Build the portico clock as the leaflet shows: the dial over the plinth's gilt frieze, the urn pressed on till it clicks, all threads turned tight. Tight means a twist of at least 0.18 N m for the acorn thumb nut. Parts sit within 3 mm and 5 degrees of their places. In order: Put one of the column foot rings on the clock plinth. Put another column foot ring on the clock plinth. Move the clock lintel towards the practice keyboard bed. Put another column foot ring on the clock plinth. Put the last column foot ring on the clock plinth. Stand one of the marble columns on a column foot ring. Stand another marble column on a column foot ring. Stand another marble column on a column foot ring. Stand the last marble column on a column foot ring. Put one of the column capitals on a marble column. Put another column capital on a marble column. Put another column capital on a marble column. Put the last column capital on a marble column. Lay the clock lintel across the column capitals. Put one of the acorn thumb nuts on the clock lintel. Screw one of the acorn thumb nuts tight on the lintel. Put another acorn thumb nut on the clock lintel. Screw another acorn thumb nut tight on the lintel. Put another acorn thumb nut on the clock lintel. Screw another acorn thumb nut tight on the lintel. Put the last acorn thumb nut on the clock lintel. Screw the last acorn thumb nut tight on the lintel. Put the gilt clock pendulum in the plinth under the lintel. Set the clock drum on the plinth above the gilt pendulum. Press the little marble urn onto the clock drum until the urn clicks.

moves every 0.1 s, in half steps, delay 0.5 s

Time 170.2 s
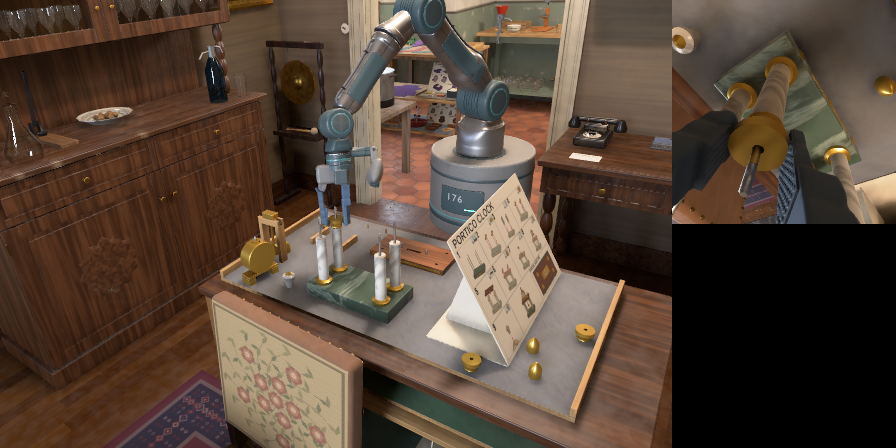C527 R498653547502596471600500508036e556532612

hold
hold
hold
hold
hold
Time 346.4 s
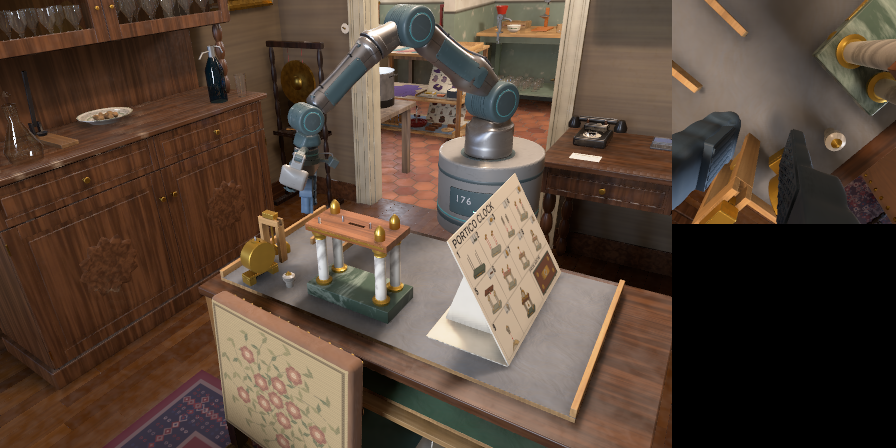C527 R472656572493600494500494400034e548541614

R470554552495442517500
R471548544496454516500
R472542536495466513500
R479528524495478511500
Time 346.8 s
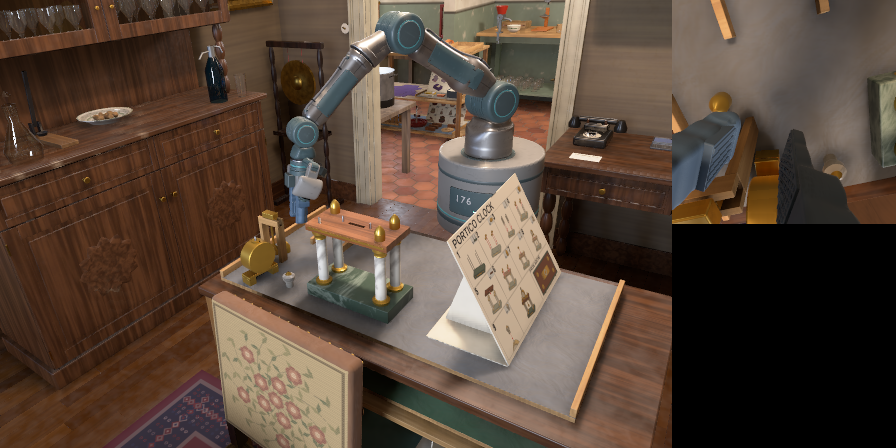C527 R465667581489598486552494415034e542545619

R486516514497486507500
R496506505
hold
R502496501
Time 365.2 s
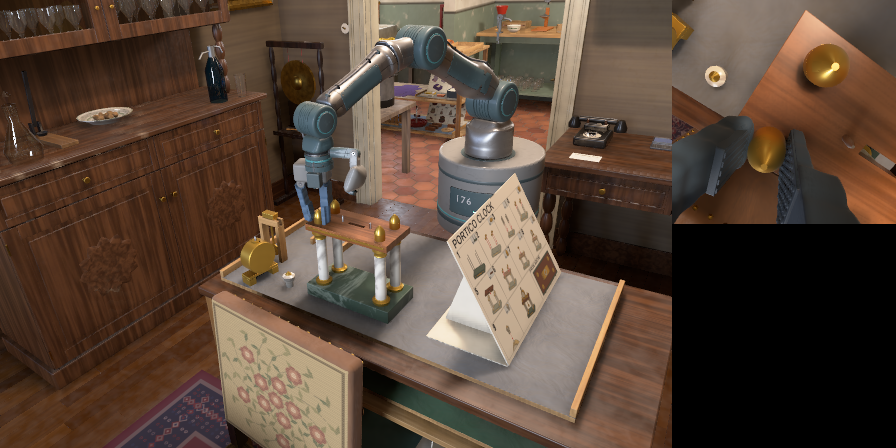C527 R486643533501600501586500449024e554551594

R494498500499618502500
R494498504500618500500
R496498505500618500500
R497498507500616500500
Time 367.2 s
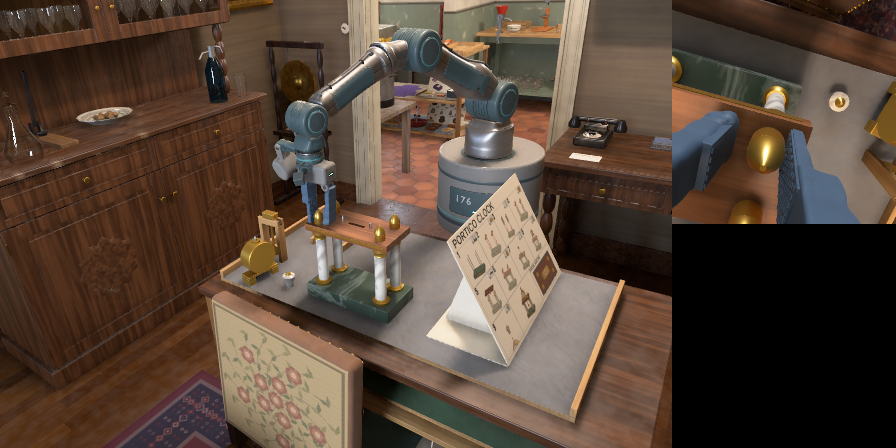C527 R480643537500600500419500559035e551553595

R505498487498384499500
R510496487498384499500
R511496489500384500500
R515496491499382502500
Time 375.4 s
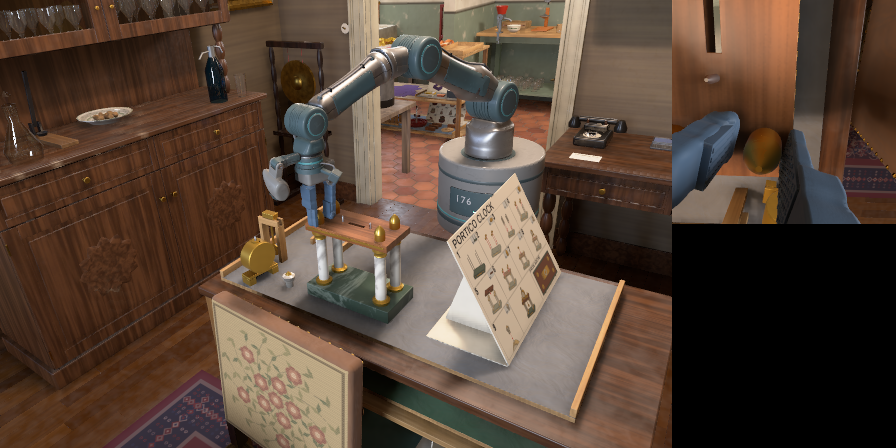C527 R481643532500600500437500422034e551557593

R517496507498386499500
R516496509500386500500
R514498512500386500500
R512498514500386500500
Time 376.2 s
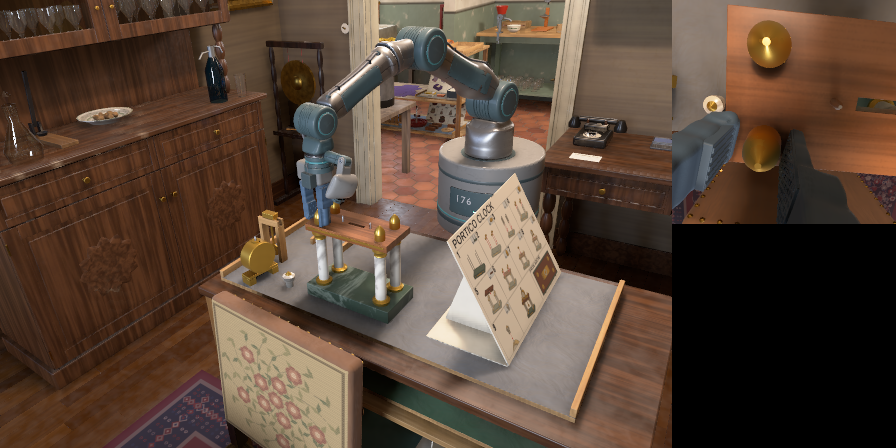C527 R486643533500600500582500442034e554551594

R498498506502464501500
R499498502502488501478
hold
R502496501500500500500
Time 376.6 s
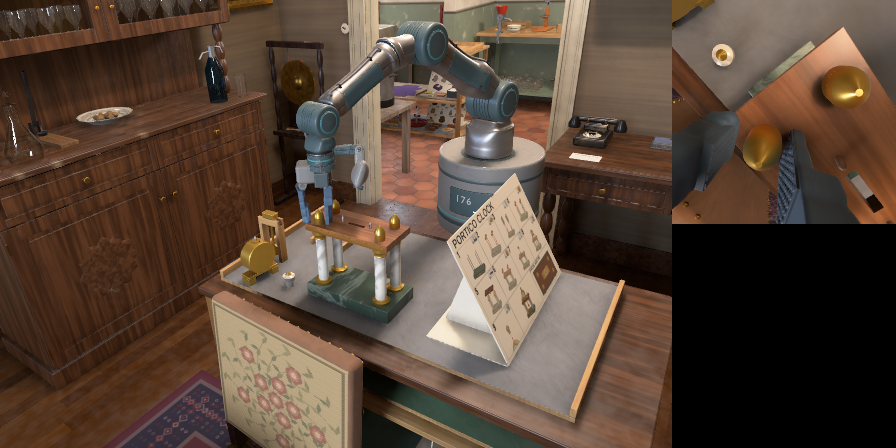C527 R487643535500600500599500514034e555549595

hold
R504496502
hold
hold
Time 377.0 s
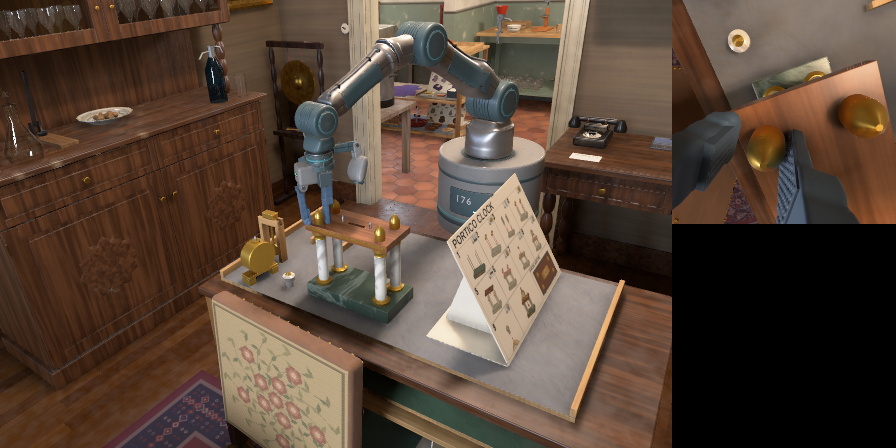C527 R486643536500600500595500530024e554549595

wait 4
R504496500500524500500
R503496497500552500500
R505496493500584500500
R503496493500606500500
R500496489500618500500
R498496488500620500500
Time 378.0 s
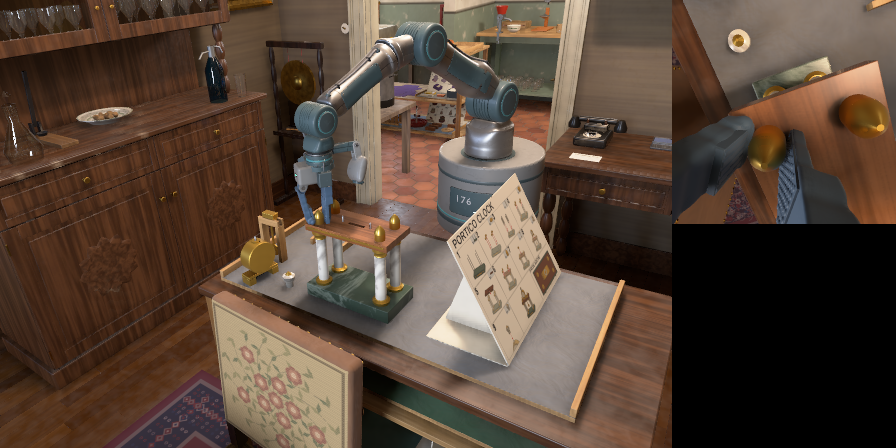C527 R486643536500600500596500529024e554549595

R495496491499622502500
R494496493499620502500
R493496495499612502500
R494496498499600502500
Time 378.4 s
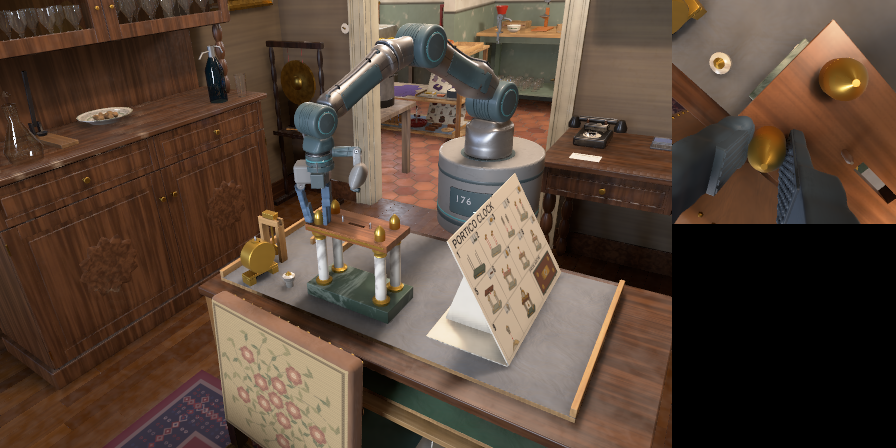C527 R486643534500600501594500467023e554551594

R496496500499590502500
R496496500500582500500
R497496503500578500500
R497496503500576500500
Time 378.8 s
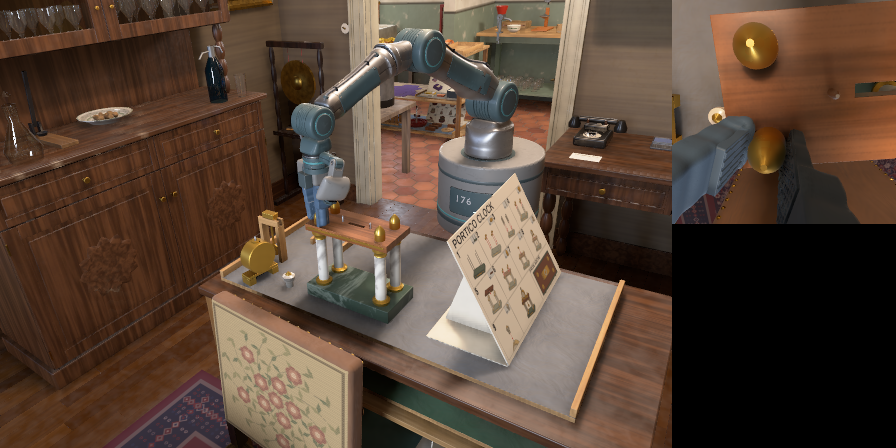C527 R484643532501600501537500407023e553554593

R495496507501576503500
R495496507502574501500
R497496507500570500500
R499496508500568500500
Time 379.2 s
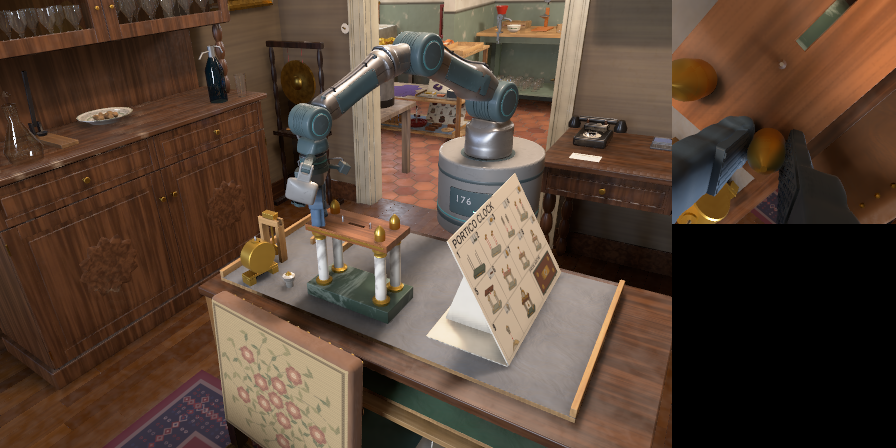C527 R483643532501600500476500403024e552555593

R499496508502564501500
R501496509500562500500
R503496508500558500500
R503496508500550500500
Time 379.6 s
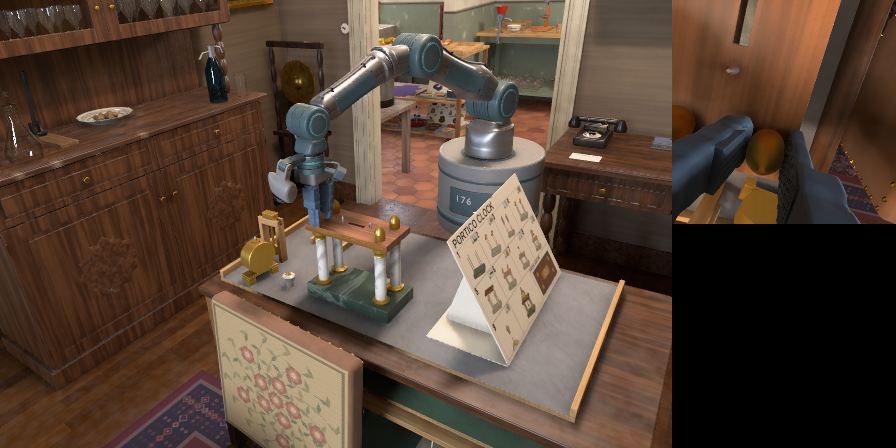C527 R481643533500600500430500428024e551556593

R504496506503530499500
R506496502501512498500
hold
R506496500500500500500
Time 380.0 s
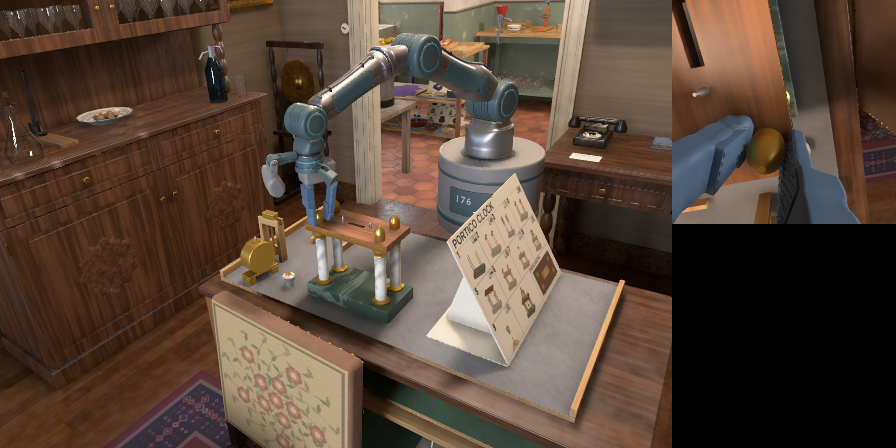C527 R480643534500600499406500465025e551555594

hold
hold
R506496500500500500510
hold
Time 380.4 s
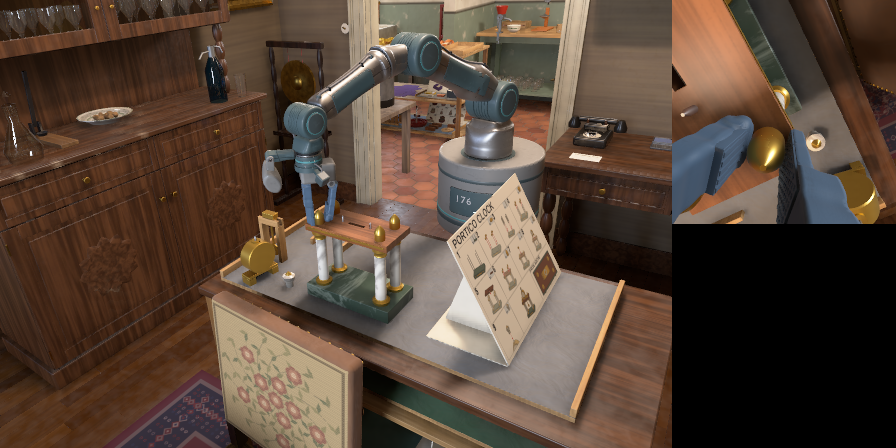C527 R480643534500600500401500483024e551555594

hold
hold
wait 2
R504494500
R504488502
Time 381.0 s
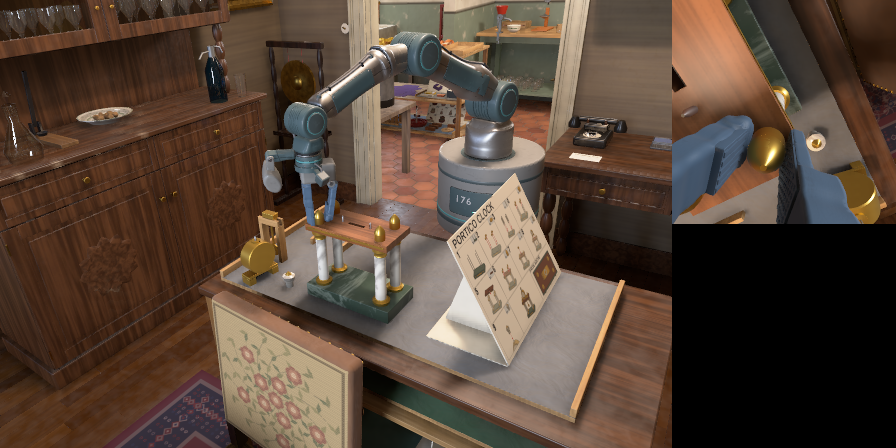C527 R480643534500600500401500484034e551555594

R502478501
R502464501
R501452498500498500500
R504444495500494500500
R517446485500484500500
R535454473500472500500
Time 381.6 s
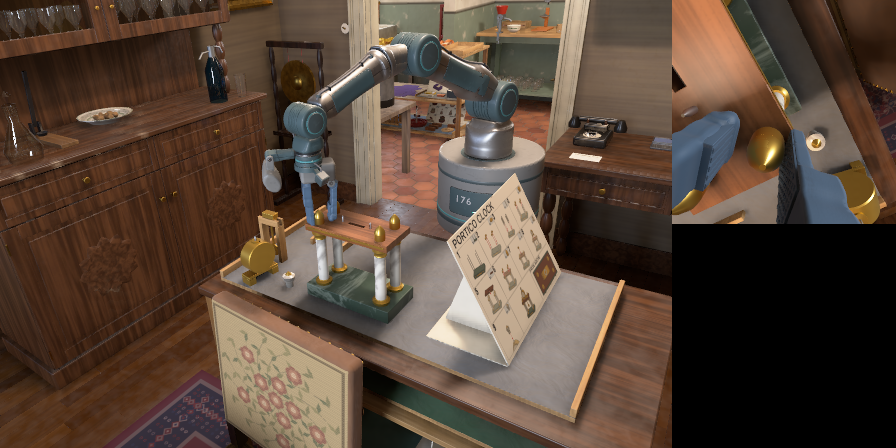C527 R480642534500600500401500484034e551555594

R557472457500456500500
R575488445500444500500
R590502435500434500500
R595508433500430500500
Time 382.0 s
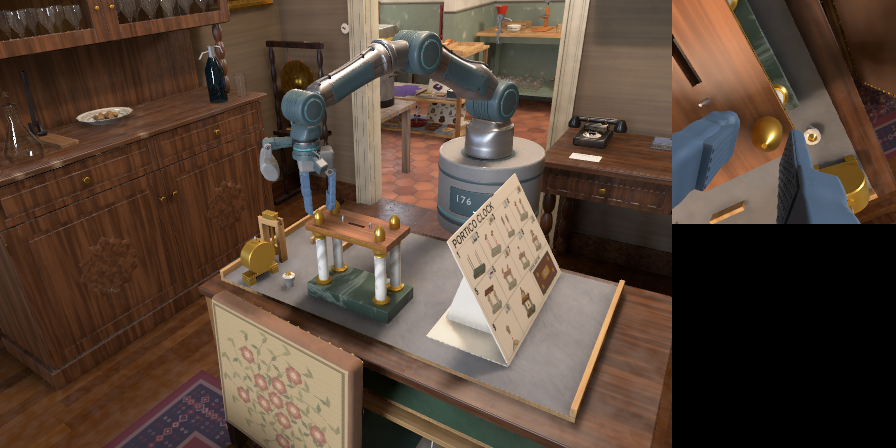C527 R480633533500600500402500481034e552553594

R594514435500430500500
R588516439500434500500
R575516449498444499500
R563516463498458499500
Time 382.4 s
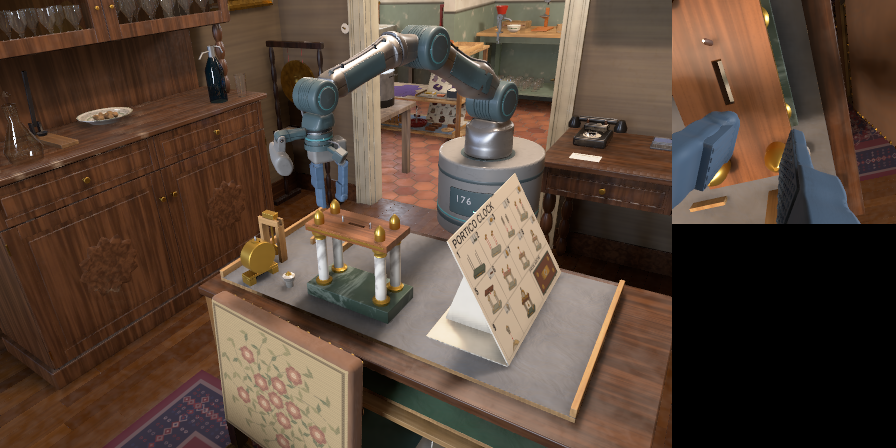C527 R492628524500600500414500449034e559549590

R542510476498472499500
R526506489500484500500
R512502496
R504500502
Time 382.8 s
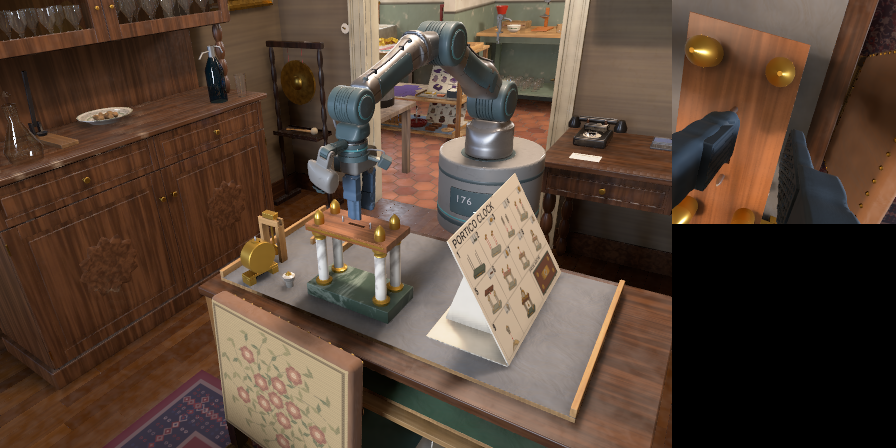C527 R510632510500600501448500415034e568548584

R501498503498500499500
hold
hold
hold
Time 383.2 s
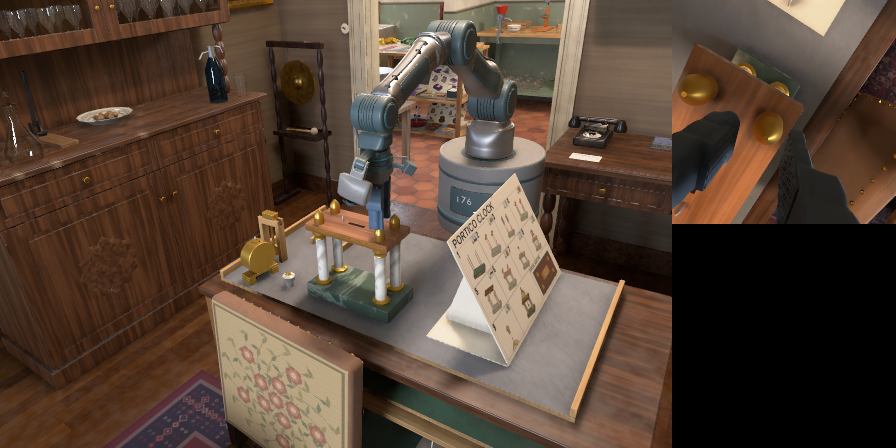C527 R518634506500600501464500407034e571548582

hold
R498498504
hold
hold
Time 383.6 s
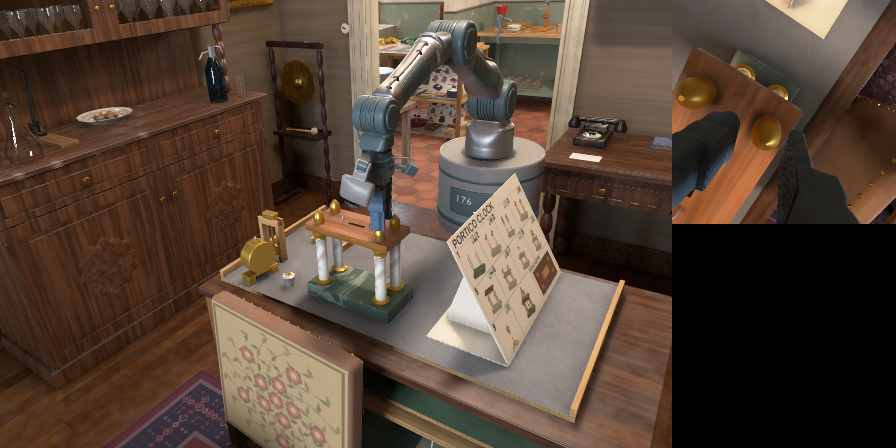C527 R518634506500600500464500407034e571548582

hold
R501502503
R501506503
R501514503
R501518503
R501524503
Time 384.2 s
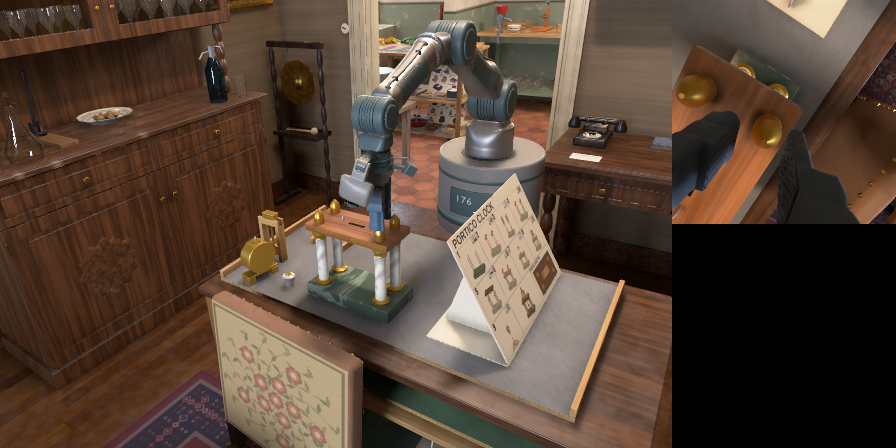C527 R517635506500600500464500407034e571548582

R501524503
R503522503
R503516503
R503510503
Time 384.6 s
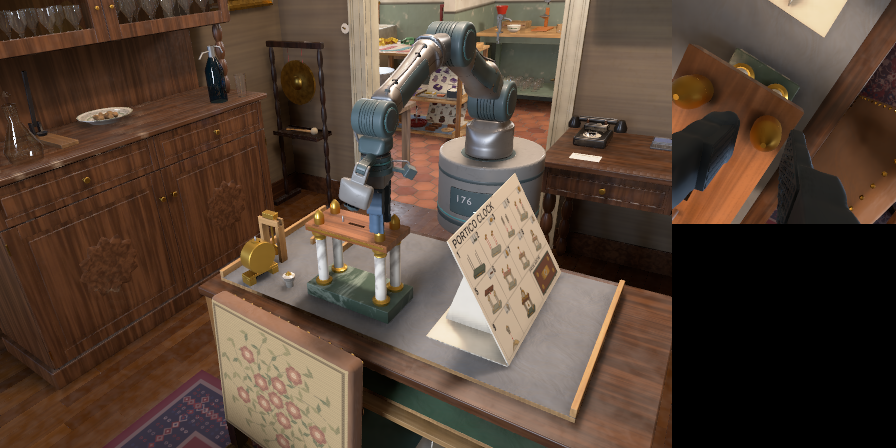C527 R517638506500600500464500407034e570549582

R502506505
hold
R502498505
hold
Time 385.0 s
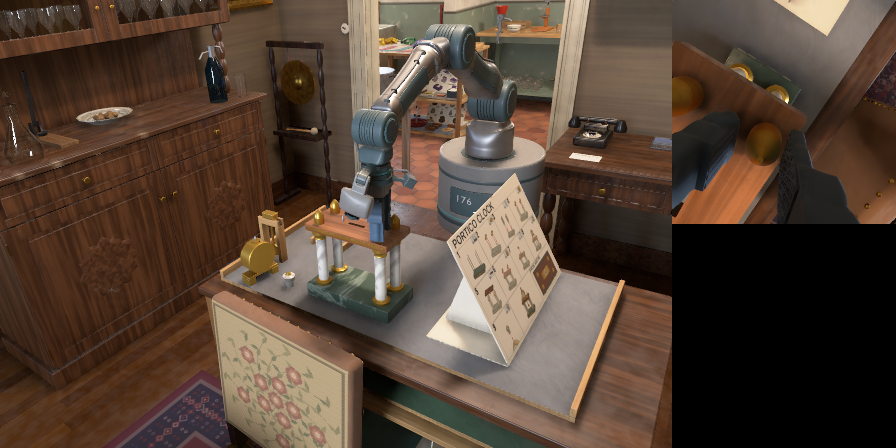C527 R517642506500600500464500407034e570550581

R503498503500500500478
hold
hold
hold
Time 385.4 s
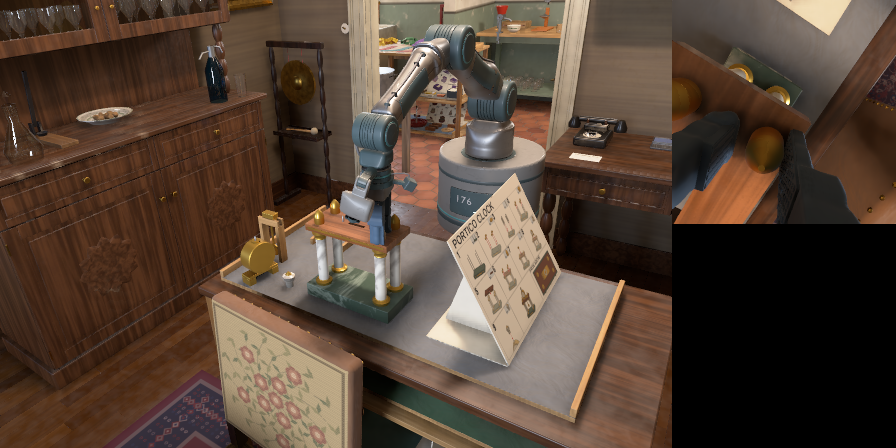C527 R517644506500600500464500407034e570550581

hold
hold
hold
hold
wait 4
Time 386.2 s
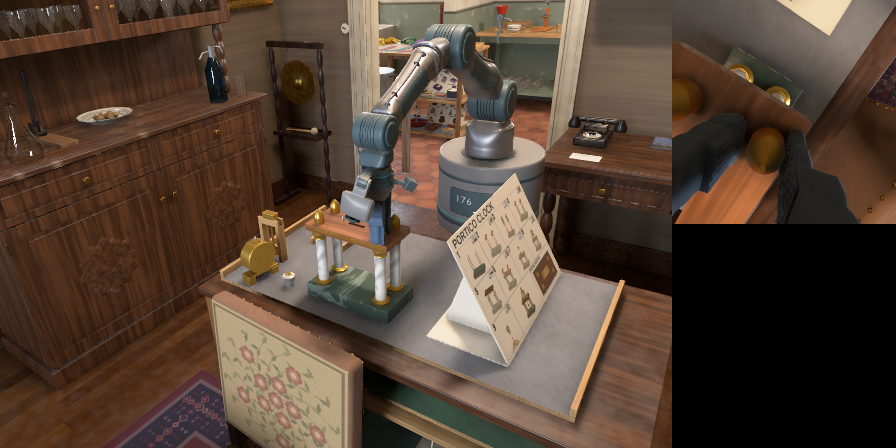C527 R517644506500600500464500407025e570550581

R501496503503516499500
R498496504503532499500
R496496505500542500500
R498498506499540502500
R500498504500524500500
hold
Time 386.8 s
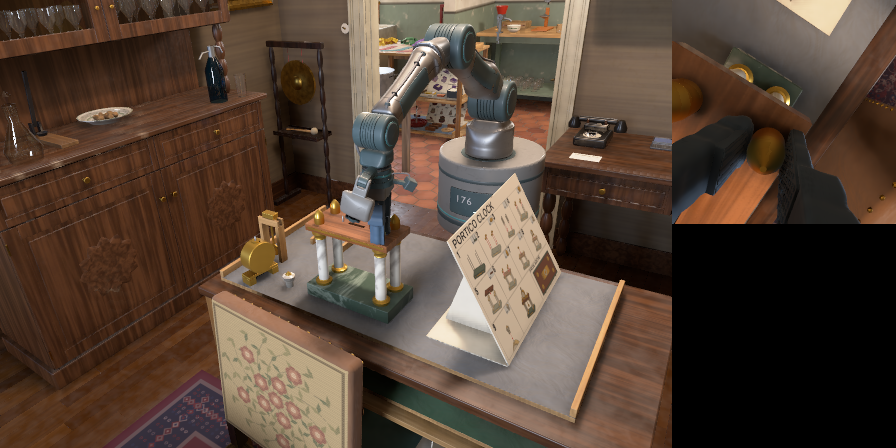C527 R518644506500600500461500408025e570550581

R501498503500502500500
hold
hold
R501498503500516500500
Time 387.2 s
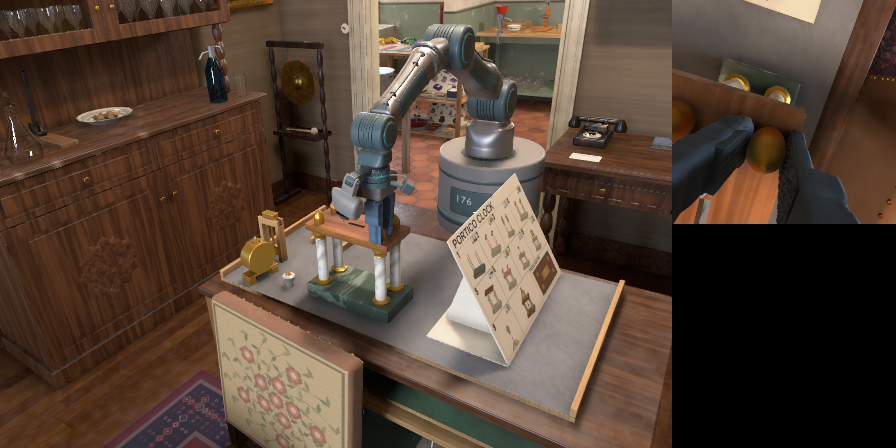C527 R517644507500600500440500420024e569550581

R498498504500532500500
R498498506500540500500
R498498506500538500500
R498496504499524502500
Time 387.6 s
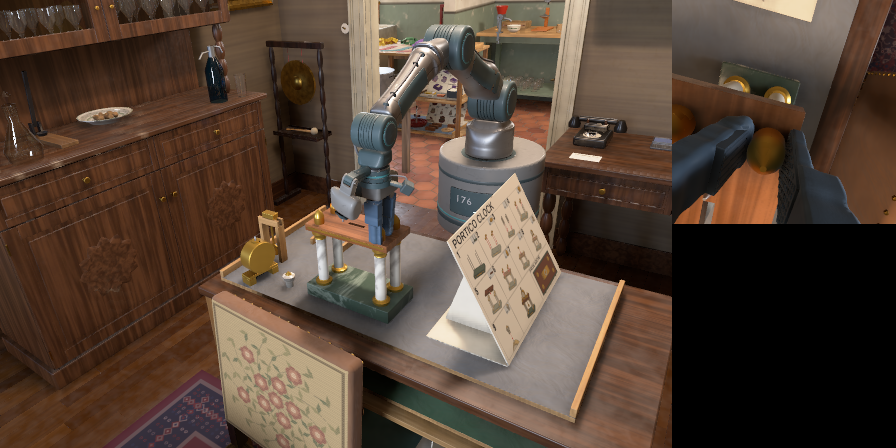C527 R517644507500600500439500421024e569550581

hold
R500498504500504500500
hold
hold
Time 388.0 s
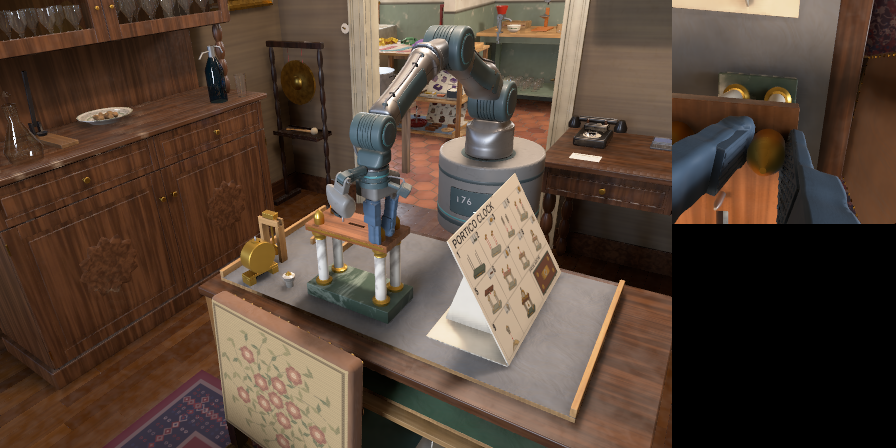C527 R516644507501600500422501437024e569550581

R498498504500518500500
R498498506500534500500
R497498507500542500500
R499498508500540500500
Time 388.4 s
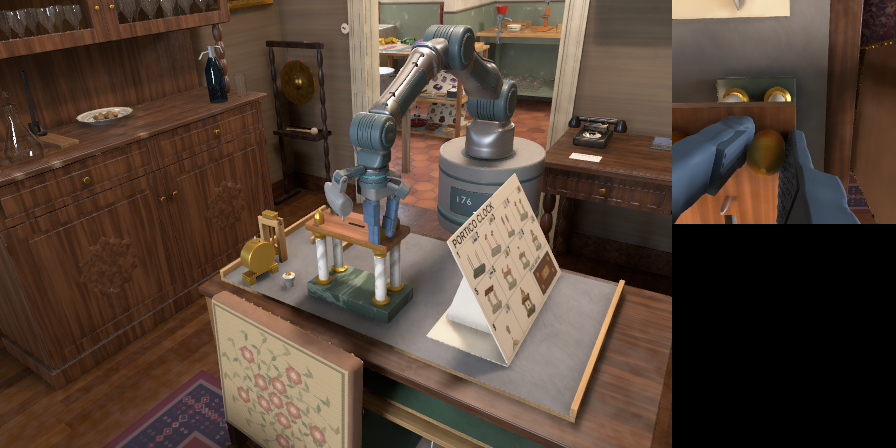C527 R516644507500600500419501441024e569550581

R501498507500526500500
hold
hold
R501498503500500500510
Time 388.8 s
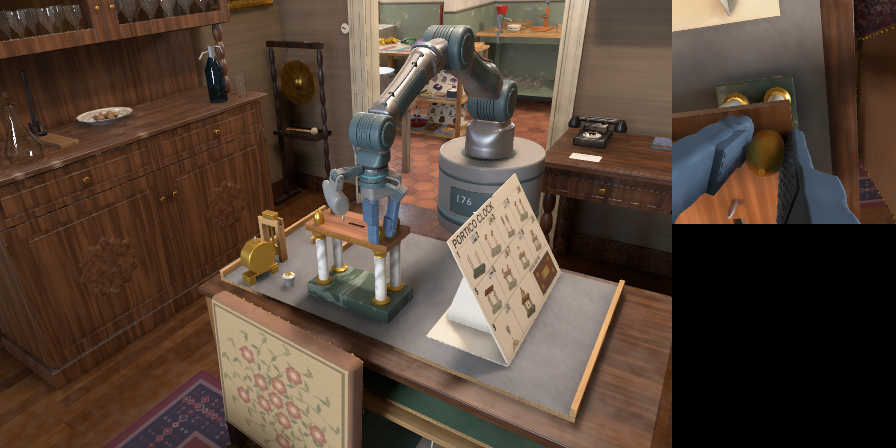C527 R516644508501600500410501456025e569550582

R501498503500500500509
hold
hold
hold
